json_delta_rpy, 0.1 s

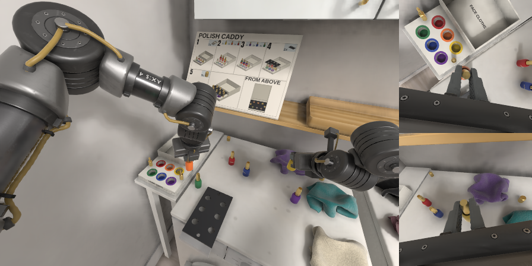R 597 -282 180, 82 3 -56, 4 -100 0, 15. L 581 91 159, 40 16 -90, 36 -93 0, 15. Base. Head 6 34. Camera 138 8 572, 82 8 -56, 10 -100 0

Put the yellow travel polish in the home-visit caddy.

{"right": {"grip": 0.10}, "left": {"position": {"x": 1.4, "y": -10.5, "z": -0.6}, "rotation": {"roll": 0.1, "pitch": 0.1, "yaw": -1.1}, "grip": 0.11}, "base": {"forward": -0.1, "left": 0.0, "turn_left": 1.0}}
